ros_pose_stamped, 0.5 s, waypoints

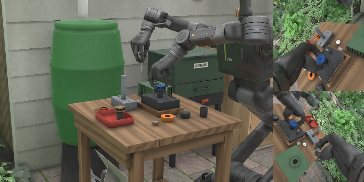R 511 -192 193, 0 0 -100, 90 43 0, 4, tips 14 37 124, 24 54 125, 7 59 124, -10 43 56, -22 41 50. L 535 0 115, 0 0 -100, -91 42 0, 34, tips 15 -21 124, 24 -70 125, 6 -68 125, -10 -43 56, -22 -42 51. Base. Camera 1424 1340 519, -48 -84 -26, -87 50 1
right_pose: {position: {x: 0.5112, y: -0.1924, z: 0.1928}, orientation: {x: 0.534, y: 0.846, z: 0.000, w: 0.000}}
right_gripper: {position: 0.0042}
right_thumb: {thumb_x: 0.0140, thumb_y: 0.0371, thumb_z: 0.1237}
right_index: {index_x: 0.0238, index_y: 0.0539, index_z: 0.1252}
right_middle: {middle_x: 0.0066, middle_y: 0.0587, middle_z: 0.1242}
right_ring: {ring_x: -0.0099, ring_y: 0.0432, ring_z: 0.0559}
right_little: {little_x: -0.0219, little_y: 0.0415, little_z: 0.0505}
left_pose: {position: {x: 0.5354, y: 0.0000, z: 0.1150}, orientation: {x: 0.539, y: -0.842, z: 0.000, w: 0.000}}
left_gripper: {position: 0.0336}
left_thumb: {thumb_x: 0.0150, thumb_y: -0.0206, thumb_z: 0.1243}
left_index: {index_x: 0.0243, index_y: -0.0701, index_z: 0.1249}
left_middle: {middle_x: 0.0065, middle_y: -0.0682, middle_z: 0.1254}
left_ring: {ring_x: -0.0101, ring_y: -0.0433, ring_z: 0.0558}
left_little: {little_x: -0.0218, little_y: -0.0417, little_z: 0.0506}
base: {forward: 0.0000, left: 0.0000, turn_left: 0.000}

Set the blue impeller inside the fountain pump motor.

right_gripper: {position: 0.0000}
right_thumb: {thumb_x: 0.0145, thumb_y: 0.0496, thumb_z: 0.1193}
right_index: {index_x: 0.0222, index_y: 0.0490, index_z: 0.1233}
right_middle: {middle_x: 0.0061, middle_y: 0.0496, middle_z: 0.1195}
right_ring: {ring_x: -0.0101, ring_y: 0.0430, ring_z: 0.0558}
right_little: {little_x: -0.0215, little_y: 0.0415, little_z: 0.0504}
left_pose: {position: {x: 0.5361, y: 0.0011, z: 0.1127}, orientation: {x: 0.539, y: -0.842, z: 0.000, w: 0.000}}
left_gripper: {position: 0.0187}
left_thumb: {thumb_x: 0.0170, thumb_y: -0.0412, thumb_z: 0.1194}
left_index: {index_x: 0.0229, index_y: -0.0601, index_z: 0.1225}
left_middle: {middle_x: 0.0060, middle_y: -0.0588, middle_z: 0.1215}
left_ring: {ring_x: -0.0102, ring_y: -0.0436, ring_z: 0.0556}
left_little: {little_x: -0.0214, little_y: -0.0417, little_z: 0.0506}
base: {forward: -0.0001, left: 0.0000, turn_left: 0.000}
